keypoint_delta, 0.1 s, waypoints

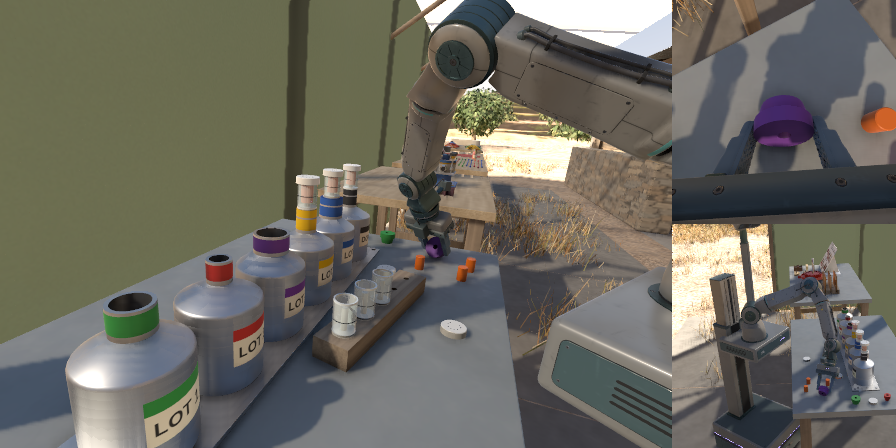R 284 302 900, 41 83 38, 69 -1 -73, 54. Base. Camera 338, 2 27 96, 100 -6 0

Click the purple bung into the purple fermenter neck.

R526475530453539428451529460 B500500500
